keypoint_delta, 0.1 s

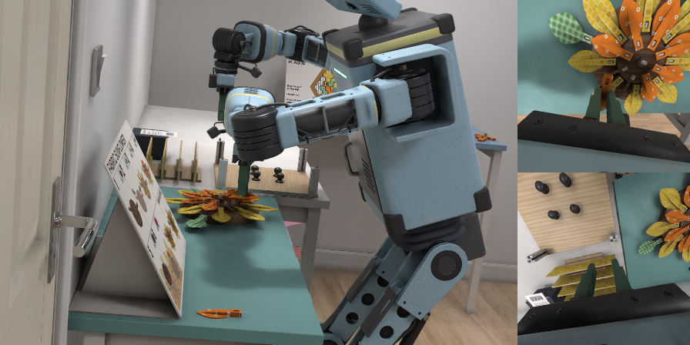R -62 385 2326, 0 100 0, 7 0 -100, 28. L 16 497 1962, 1 100 0, 17 0 99, 11. Base. Camera 587, 2 22 97, 99 -11 0

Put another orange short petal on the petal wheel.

R500500500500500500500500500 L502509541502499497497500509 B500500500
